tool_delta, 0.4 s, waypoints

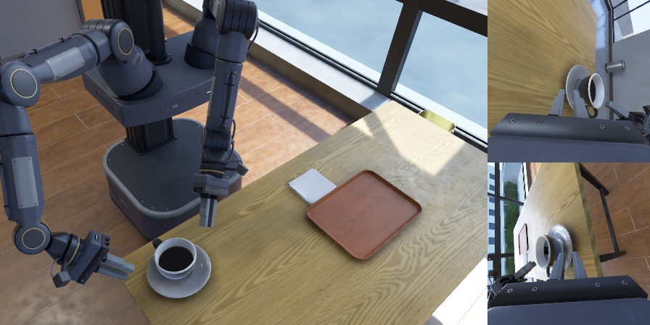R -236 875 526, 78 62 3, -57 73 -37, 15. L -57 874 676, -8 61 -79, -52 -70 -50, 16. Camera 945, 3 69 72, 100 -5 0

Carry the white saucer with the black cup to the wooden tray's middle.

R501505570500501500500 L499499574500499501500
